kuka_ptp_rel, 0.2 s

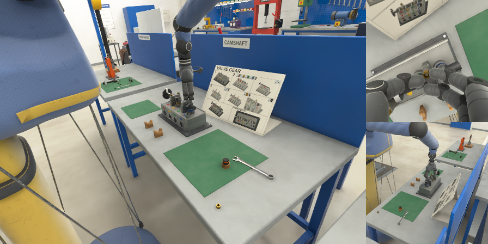R joints 96 16 -120 109 -61 -4 -50, 643 8 152, 0 0 -100, -64 -77 0, 2, tips 0 -16 159, 15 13 161, -15 4 157. Torso joints 880. Camera -11 -726 539, 56 68 -47, 74 -67 -10

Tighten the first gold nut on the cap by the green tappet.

PTP_REL {A1 -1.62, A2 0.73, A3 2.35, A4 -0.45, A5 -2.14, A6 -0.84, A7 20.78}
GRIP(0.0)
